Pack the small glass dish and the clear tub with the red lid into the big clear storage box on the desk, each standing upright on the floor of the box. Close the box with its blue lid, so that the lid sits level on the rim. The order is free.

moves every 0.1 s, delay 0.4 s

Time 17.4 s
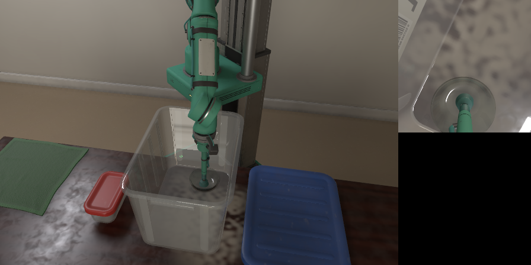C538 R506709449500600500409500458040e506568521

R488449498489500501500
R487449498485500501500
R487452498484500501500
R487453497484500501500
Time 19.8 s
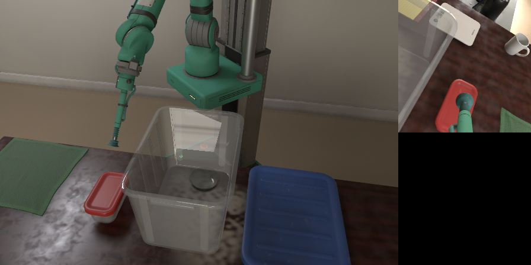C538 R440655433478581446415457471040e490547552

R494525500
R496513501500500501500
hold
hold
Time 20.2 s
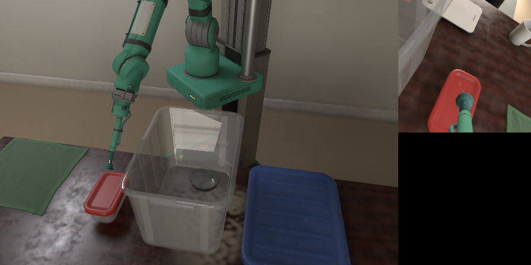C538 R434675432476581447415456471040e484555543

hold
hold
hold
R501498501
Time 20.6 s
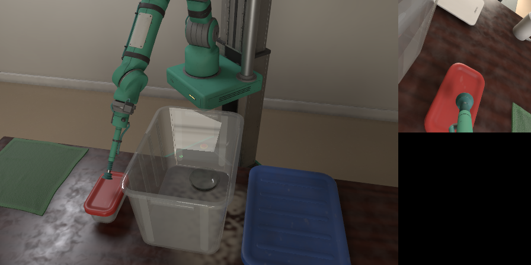C538 R432683431475581447415455471040e482559539

hold
hold
hold
R499503499507500497500
R498507497514500494500
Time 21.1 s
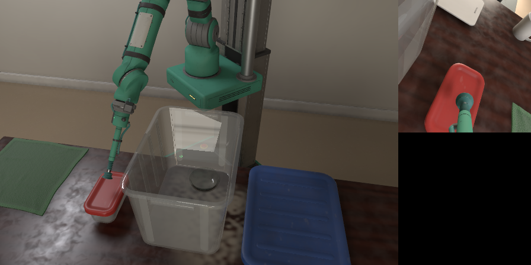C538 R432682431475581447415455471040e482559539

R498509496516500492500
R499508497516500492500
R499507498517500493500
R499507499517500493460
R499508500516500493500
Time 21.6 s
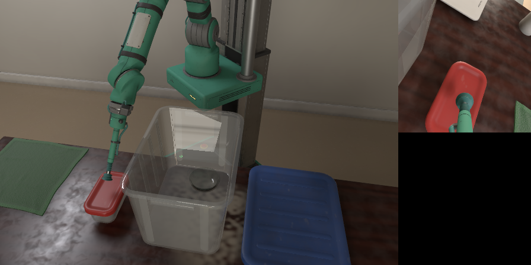C538 R432684431479587455414462467040e481560536

R499508500515500493500
R500509500513500494500
R500510500511500495500
R501510501506500497500
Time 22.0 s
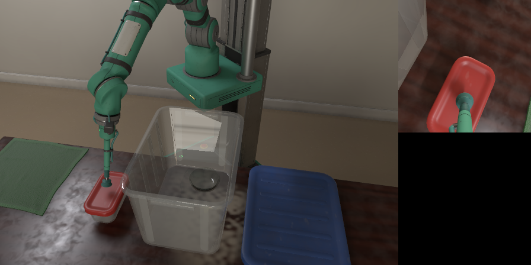C538 R431688429489597478410481460040e475570524

R500509502502501499500
R500504502
hold
hold
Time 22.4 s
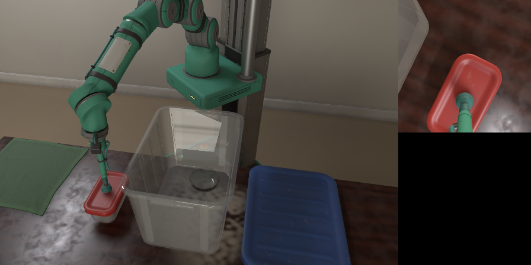C538 R431692428499600498409498458000e470584513

R500493501
R500483501
R500470500
R500464500
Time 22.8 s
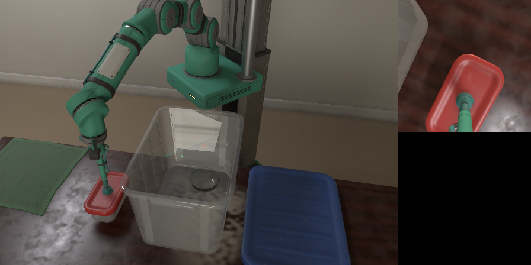C538 R431694429500600500409500458000e469587511

R500456499
R500451500
R501448500
R503447499
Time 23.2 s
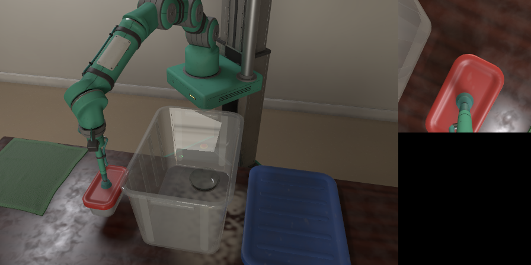C538 R431686429499600500409499459000e470584513

R504448499
R505448499500499500500
R507448498499500500500
R510449497498500500500
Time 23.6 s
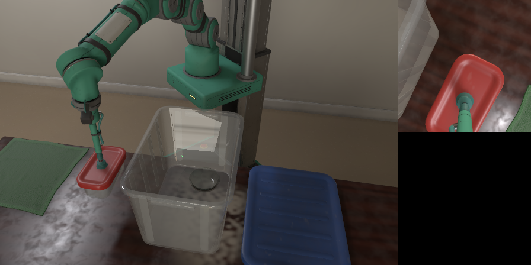C538 R432664429499600499409499459000e472577516

R516452496498500500500
R523456495498500501500
R533466492
R542476490
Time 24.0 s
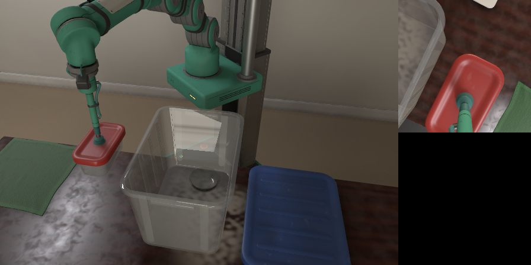C538 R435642428499600498409498458000e473572517

R547488488501500499500
R549496488
R549502488500500499500
R547504488
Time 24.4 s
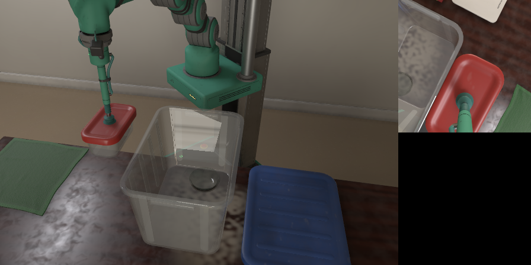C538 R447624425498600496409496458000e479569517

R542506489500500499500
R536509491
R527510493
R519509495500500499500
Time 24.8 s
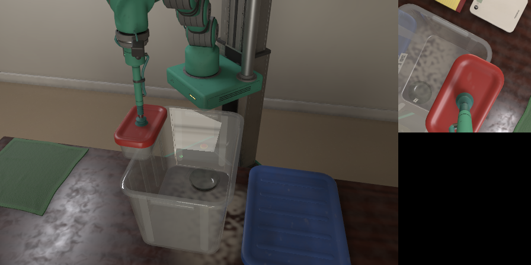C538 R469623420498600496409497458000e488569514

R509505497
R502501499
hold
hold
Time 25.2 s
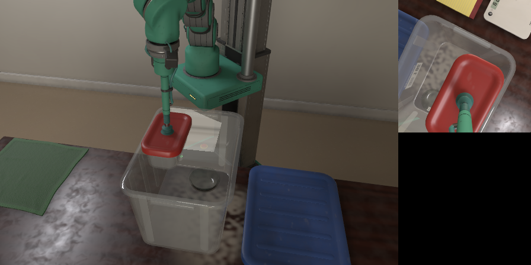C538 R483627416499600497409498458000e496570512

hold
hold
R499500500
R498500500
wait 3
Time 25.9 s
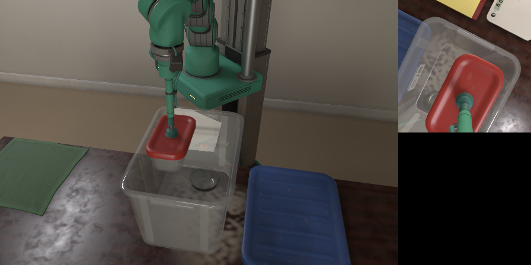C538 R485628415499600497409498458000e497571511

R500511499
R500523498
R499535498501500500500
R499541498
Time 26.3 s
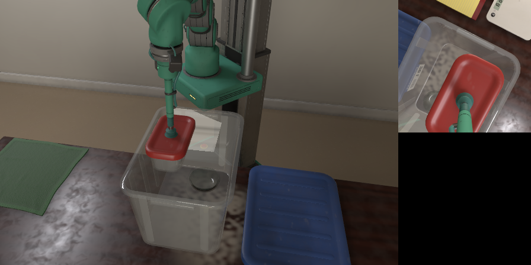C538 R484628415499600497409498458000e496571511

R499547499501500500500
R499547499501500500500
R499548499
R499548499501500499500
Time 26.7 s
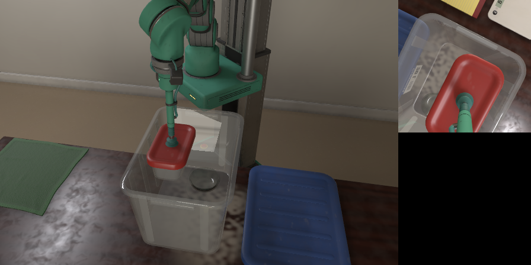C538 R484637415499600497409498458000e497571511

R499545500
R499542500
R500537500
R500534500
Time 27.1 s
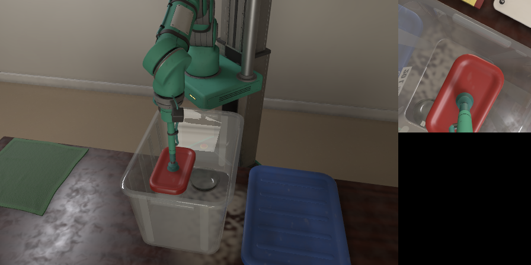C538 R484659414499600499409499458000e496575510

R499530500
R499526500
R499521500
R500517500
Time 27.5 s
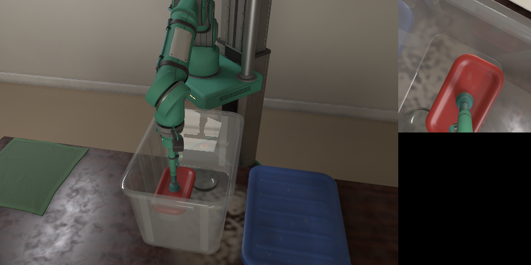C538 R484677414500600500409500458000e496580507

R500513500
R500509500
R499504500
hold
